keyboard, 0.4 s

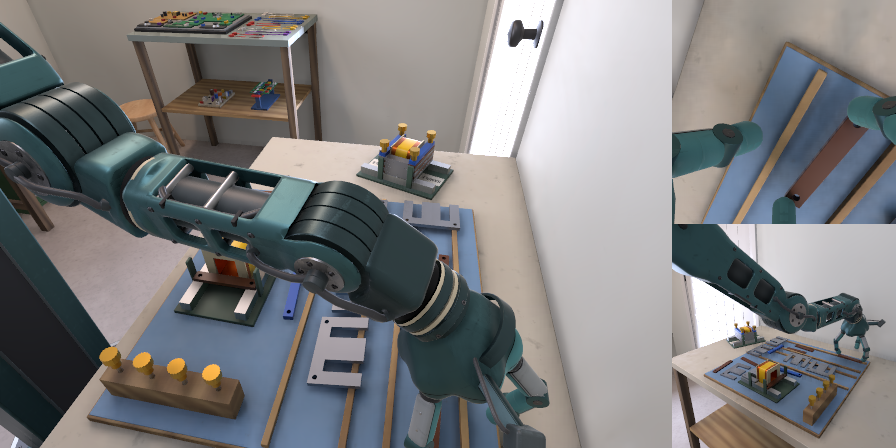R 120 395 180, 25 97 -7, -93 26 25, 75, tips 0 -25 147, 48 28 153, -49 29 152. Base. Camera 455, -2 64 77, 100 3 0

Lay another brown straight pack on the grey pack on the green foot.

> r11 x16
